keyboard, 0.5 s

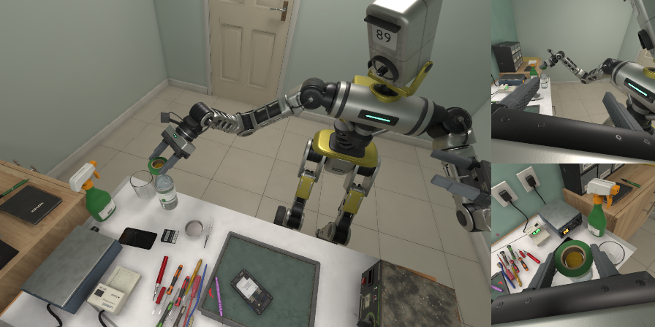R -237 552 498, -63 59 -50, -62 0 78, 59. L 459 350 349, -83 7 55, 55 13 82, 110. Camera 780, 5 73 68, 100 -7 0

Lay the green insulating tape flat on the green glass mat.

R> d46 r29 s29 q3 x12
